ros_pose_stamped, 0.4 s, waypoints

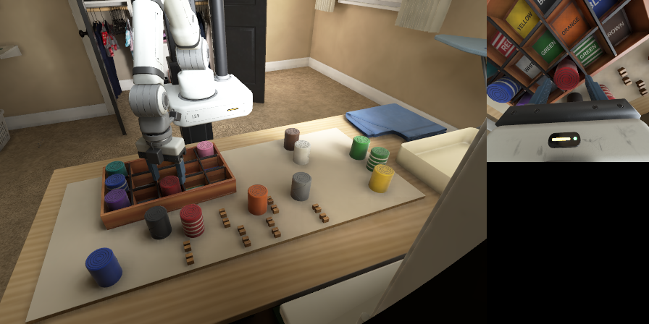R 522 -194 104, 0 0 -100, 56 83 0, 68. Base. Camera 1115 -190 559, -76 27 -59, 36 93 -2
pose: {position: {x: 0.5223, y: -0.1938, z: 0.1036}, orientation: {x: -0.292, y: -0.956, z: -0.001, w: 0.003}}
gripper: {position: 0.0676}
base: {forward: 0.0000, left: 0.0000, turn_left: 0.000}

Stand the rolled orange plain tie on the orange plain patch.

pose: {position: {x: 0.5595, y: -0.1282, z: 0.1516}, orientation: {x: -0.292, y: -0.956, z: -0.001, w: 0.002}}
